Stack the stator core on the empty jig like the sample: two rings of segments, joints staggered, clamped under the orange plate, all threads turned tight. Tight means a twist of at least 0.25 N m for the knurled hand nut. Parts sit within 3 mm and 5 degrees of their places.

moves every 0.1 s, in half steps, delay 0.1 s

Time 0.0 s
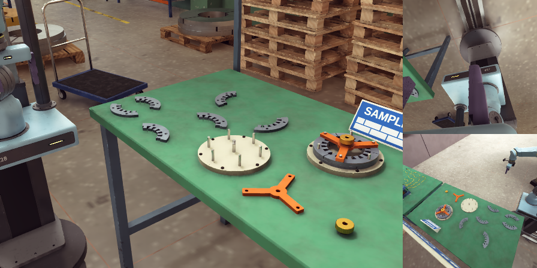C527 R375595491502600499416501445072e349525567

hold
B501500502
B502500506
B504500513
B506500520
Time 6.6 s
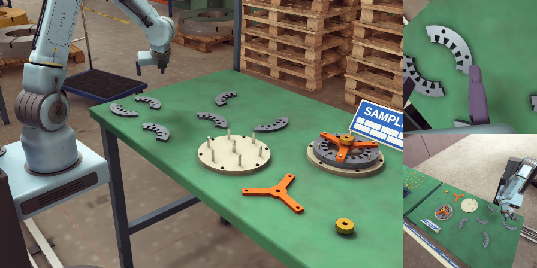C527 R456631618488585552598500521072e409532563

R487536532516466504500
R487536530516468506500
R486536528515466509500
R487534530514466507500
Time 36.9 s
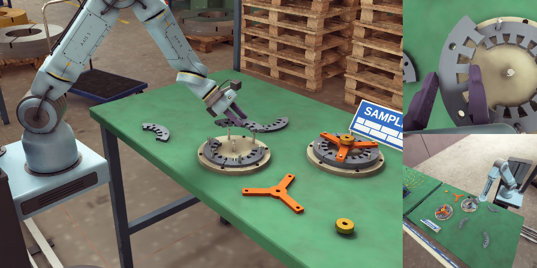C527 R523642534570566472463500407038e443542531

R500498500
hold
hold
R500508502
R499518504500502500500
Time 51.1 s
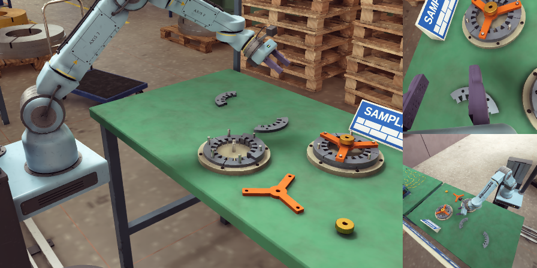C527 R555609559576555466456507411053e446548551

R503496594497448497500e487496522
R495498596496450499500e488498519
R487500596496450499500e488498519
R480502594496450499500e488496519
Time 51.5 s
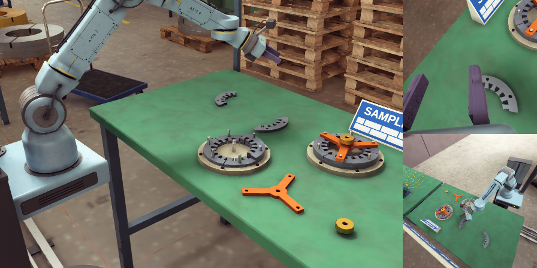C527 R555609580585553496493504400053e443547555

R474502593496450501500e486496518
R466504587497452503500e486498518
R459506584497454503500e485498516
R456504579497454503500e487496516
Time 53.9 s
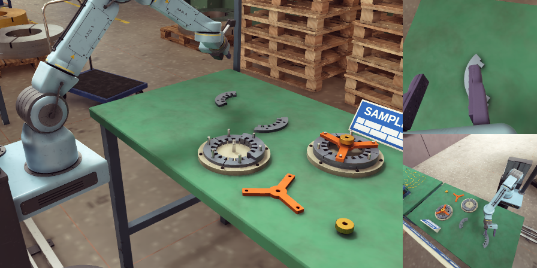C527 R518624631536563569589500454053e436548568

R500600492
R502582493
R499560496
R500540498
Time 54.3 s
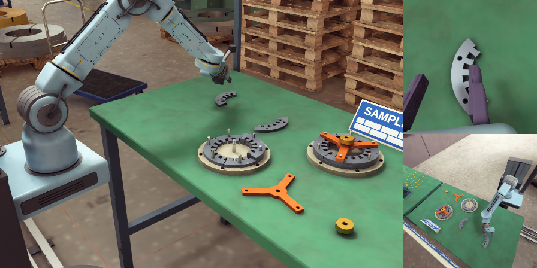C527 R518645630536563569589500454053e445557571

R500518498
hold
hold
hold
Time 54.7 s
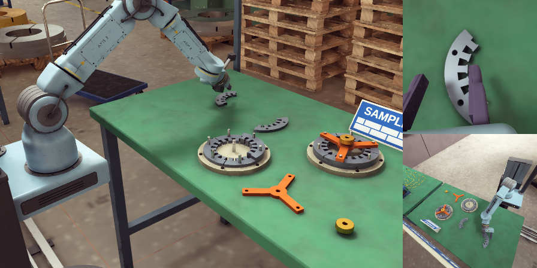C527 R518650629536563569589500454053e447560572

R499528511
R499554519
R498554515
R499534504
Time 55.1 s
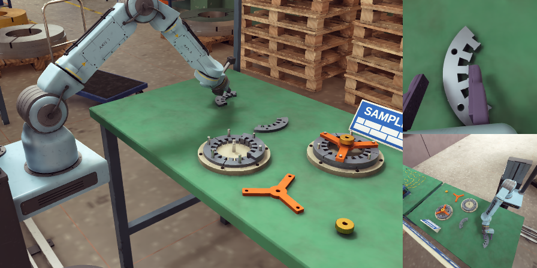C527 R518656631535563569589500454053e449564574

R500516500
R500508500
hold
hold
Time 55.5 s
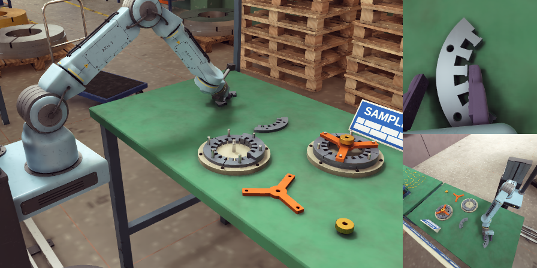C527 R518661632536563569589500454053e450567576

R500500500500500500473
hold
hold
hold
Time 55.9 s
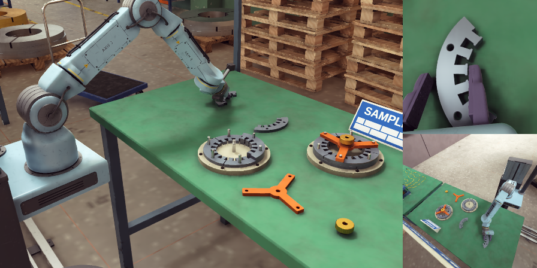C527 R518661632536563569589500454041e450567576

hold
hold
R501492498
R501456487500502500500
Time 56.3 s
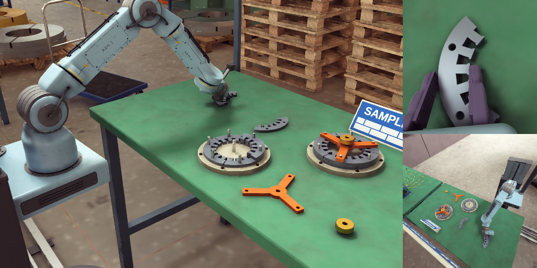C527 R517661632535563569589500454038e450567576

R497420472502504500500
R493424440501508498500
R492454411500510500500
R490478395500512500500
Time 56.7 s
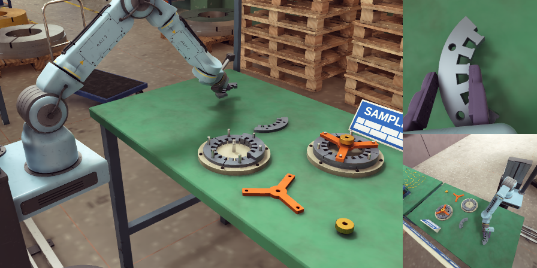C527 R517649625538563568587500451038e445557570

R491488389500514500500
R491494389500514500500
R493494388500514500500
R491494389500516500500
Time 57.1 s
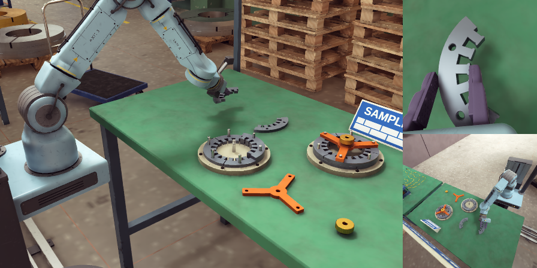C527 R515646602544563564582500443038e443549561

R491494391500514500500
R491494391500514500500
R491494389502514500500
R489494391500514500500
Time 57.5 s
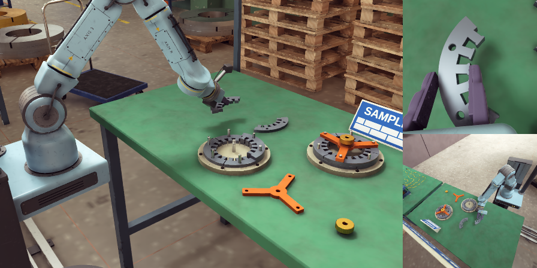C527 R514644578551563559575500434038e442545551

R491494391500514500500
R491494389500514500500
R491494391500514500500
R493494407500512500500
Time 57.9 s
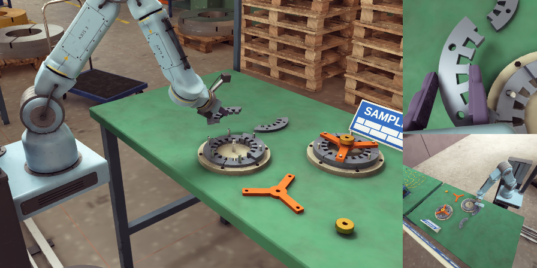C527 R512643554557563553568500427038e442542541

R493494423500510500500
R494496444500508500500
R495498462500506500500
R500500482
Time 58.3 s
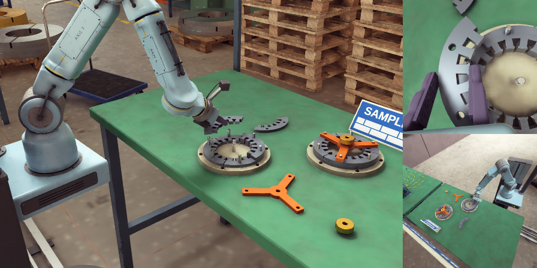C527 R510642537561563549562500422038e442541534

R500498492
R499498496
hold
hold
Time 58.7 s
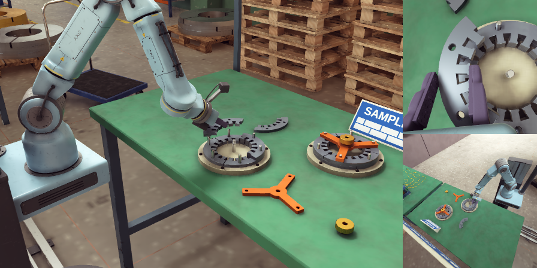C527 R510642534562563548561500421038e442541533

hold
R499508502
R499518502502502501500
R499520502
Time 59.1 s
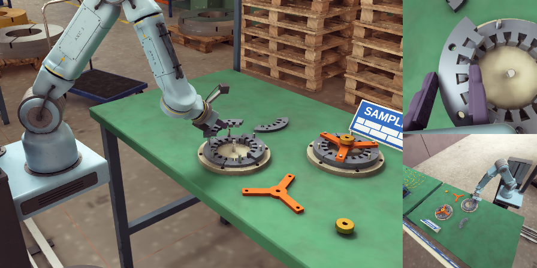C527 R510644534562563548561500421038e443541533

R498518500
R498518500
R500518500
R500524500
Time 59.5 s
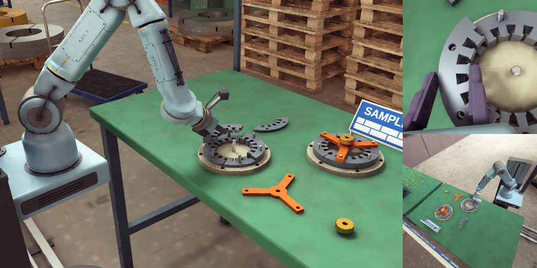C527 R510648535562563548560501420038e446544533

R500532500
R500526500
R500514500
R500504500
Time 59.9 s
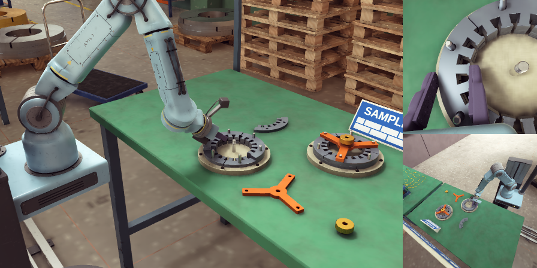C527 R510654535562563548561501420038e451548533

hold
hold
R500502500500500500515
hold
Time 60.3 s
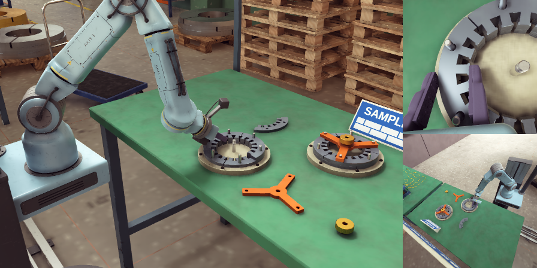C527 R510654535562563548561501420038e451549533

hold
hold
hold
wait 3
R502464500
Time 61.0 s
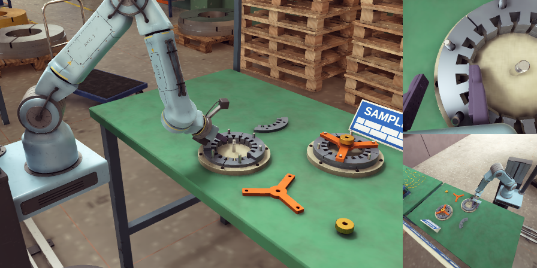C527 R510655535562562548561501420053e451549533

R509432502
R535438518
R567472539
R587498551498502500500
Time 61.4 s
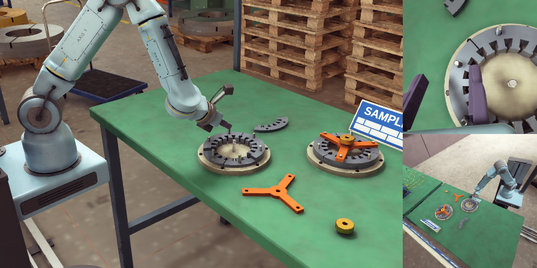C527 R515644537562563548561501420053e445543534

R587508551
R587516551
R587518551500502500500
R587516551
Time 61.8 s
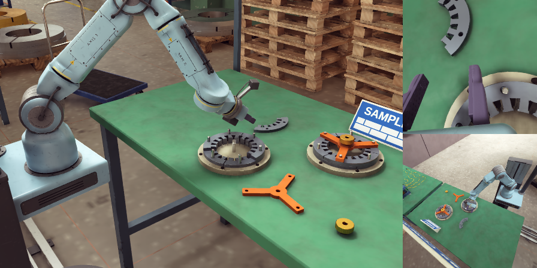C527 R534646548562563546560500420053e451550540

R587516551
R579516546500502498500
R567514539
R548508527
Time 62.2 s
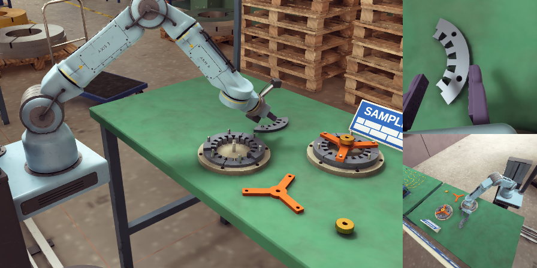C527 R552649559563563545559500419053e460561545

R531506517
R515502509500500500500
hold
hold
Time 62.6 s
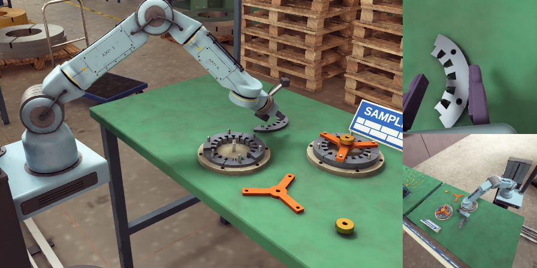C527 R558650562563563545558500419053e463566547

hold
R504530507
R508554515
R507556513
R503534503
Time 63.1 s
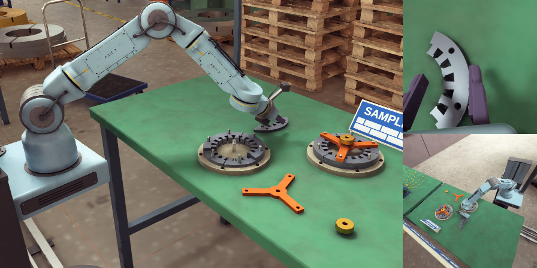C527 R558656564563563545558500419053e466570549

R500516500
hold
hold
hold
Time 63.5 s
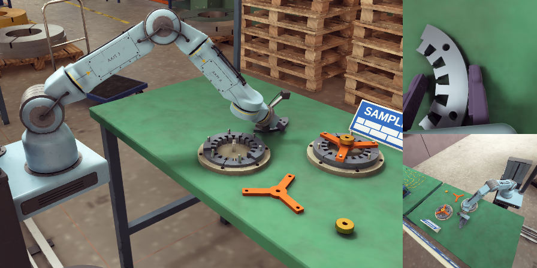C527 R559661564563563545558500419053e467573549

R500500500500500500473
hold
hold
hold
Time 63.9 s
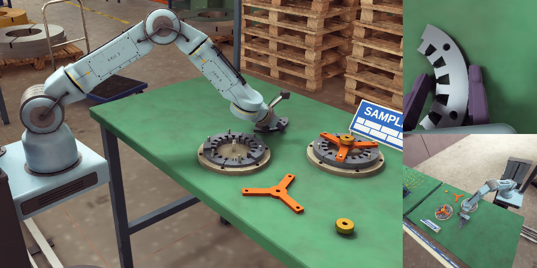C527 R559661564563563545558500419044e467573549

hold
hold
R500492498
R499454494
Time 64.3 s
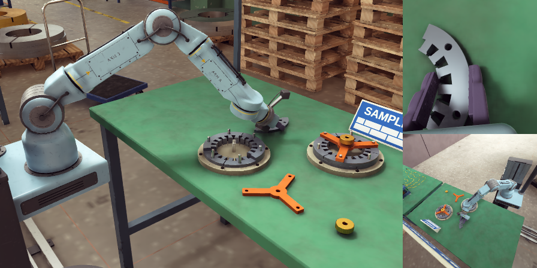C527 R559661564563563545558500419038e467573549

R493412489502504500500
R471408466502516500500
R453432442500528500500
R442464426500536500500
